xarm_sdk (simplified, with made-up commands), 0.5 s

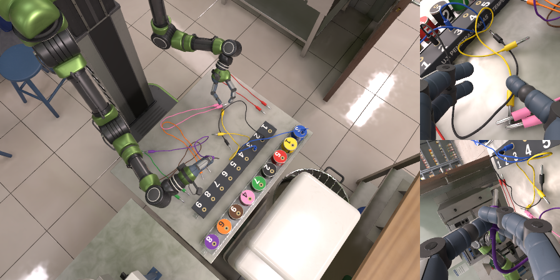R 652 -123 258, 9 90 -42, -29 -38 -88, 0, tips 0 -6 143, 12 -3 142, -12 14 148. L 494 177 108, 68 -51 -53, -73 -56 -39, 36, tips 0 27 145, 12 -26 146, -12 -26 147. Base. Camera 855 -362 1369, -21 26 -94, 76 65 1
right.set_servo_cartesian([652.2, -122.5, 257.8, -115.6, 13.1, -11.7])
right.set_gripper_position(0)
right.move_thumb(0.0, -6.2, 142.8)
right.move_index(11.5, -3.3, 142.5)
right.move_middle(-11.5, 14.5, 147.8)
left.set_servo_cartesian([494.2, 176.8, 108.3, -144.0, -49.0, -81.0])
left.set_gripper_position(239)
left.move_thumb(0.0, 26.7, 145.5)
left.move_index(11.5, -26.1, 146.5)
left.move_middle(-11.5, -25.8, 146.6)
base.move(0.0, 0.0, 0.0)

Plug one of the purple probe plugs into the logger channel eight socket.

right.set_servo_cartesian([716.2, -184.8, 181.4, -143.5, 31.2, -42.9])
right.move_thumb(0.0, 12.3, 132.2)
right.move_index(11.5, -12.1, 137.4)
right.move_middle(-11.5, -10.1, 136.3)
left.set_servo_cartesian([494.1, 176.7, 108.3, -143.9, -49.1, -81.1])
left.set_gripper_position(242)
left.move_thumb(0.0, 26.9, 145.5)
left.move_index(11.5, -25.5, 146.4)
left.move_middle(-11.5, -25.6, 147.0)
base.move(0.2, -0.1, 0.0)
